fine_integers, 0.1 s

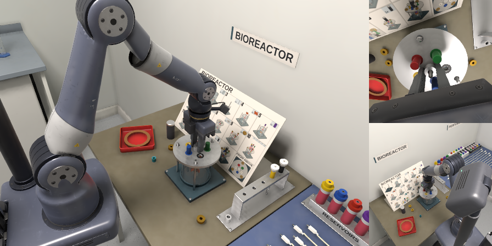R 472 41 157, -1 0 -100, 16 -99 0, 25. Base. Camera 132 -557 772, 35 72 -60, 91 -42 2
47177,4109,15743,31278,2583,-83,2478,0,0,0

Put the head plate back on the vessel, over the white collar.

47096,4119,15293,31279,2581,-82,0,3,3,0
